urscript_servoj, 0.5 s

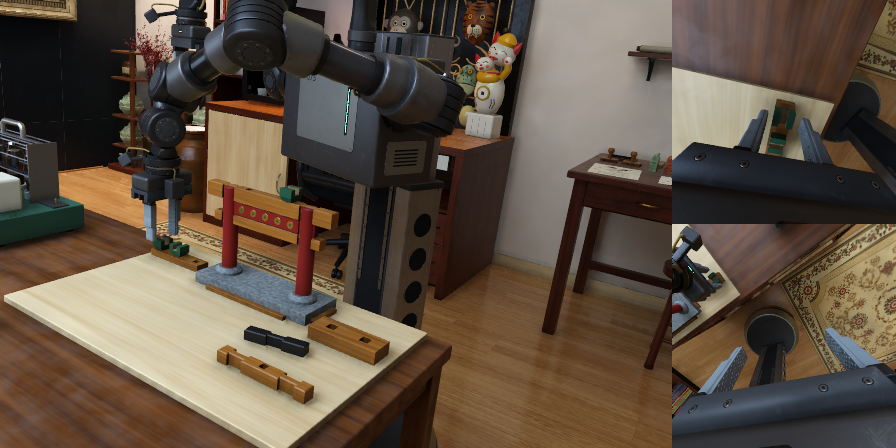R joints 170 22 -143 131 -36 47 -172, 358 -219 1096, 1 0 -100, -1 -100 0, 110. L joints 109 -8 -123 89 -55 20 -64, 500 -16 822, 0 0 -100, -95 -32 0, 44. Torso joints 626. Camera 922 1043 1209, -60 -74 -30, -79 61 9
servoj([2.9609, 0.3824, -2.4979, 2.2833, -0.6368, 0.8275, -3.0097]) # right
rq_move(0) # right
servoj([1.9074, -0.1316, -2.1382, 1.5564, -0.9639, 0.3451, -1.1224]) # left
rq_move(153) # left
set_torso([0.626])

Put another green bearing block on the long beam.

servoj([1.8777, -0.1363, -2.1532, 1.5467, -0.9541, 0.3208, -1.1267]) # left
rq_move(245) # left
